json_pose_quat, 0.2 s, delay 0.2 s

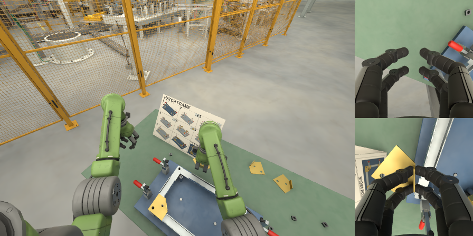R 461 -92 1012, 1 0 -100, -96 29 -1, 0, tips 18 -5 146, 18 7 146, -18 6 146, -18 -6 146. L 522 275 1076, -1 0 -100, -5 -100 0, 17, tips 18 17 146, 18 -17 146, -18 -16 146, -18 17 146. Base. Camera 115 6 1674, 71 4 -70, 6 -100 0
{"right": {"position": [0.461, -0.092, 1.012], "rotation": [0.004, -0.595, 0.804, -0.005], "gripper": 0.000, "thumb": [0.018, -0.005, 0.146], "index": [0.018, 0.007, 0.146], "middle": [-0.018, 0.006, 0.146], "ring": [-0.018, -0.006, 0.146]}, "left": {"position": [0.522, 0.275, 1.076], "rotation": [0.000, 1.000, -0.024, -0.003], "gripper": 0.017, "thumb": [0.018, 0.017, 0.146], "index": [0.018, -0.017, 0.146], "middle": [-0.018, -0.016, 0.146], "ring": [-0.018, 0.017, 0.146]}, "base": [0.000, 0.000, 0.000]}

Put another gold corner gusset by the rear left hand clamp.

{"right": {"position": [0.426, -0.013, 1.002], "rotation": [0.000, -0.766, 0.643, 0.001], "thumb": [0.018, 0.022, 0.128], "index": [0.018, -0.030, 0.119], "middle": [-0.018, -0.031, 0.120], "ring": [-0.018, 0.030, 0.120]}, "left": {"gripper": 0.018, "thumb": [0.018, 0.017, 0.147], "index": [0.018, -0.018, 0.147], "middle": [-0.018, -0.017, 0.146], "ring": [-0.018, 0.018, 0.146]}}
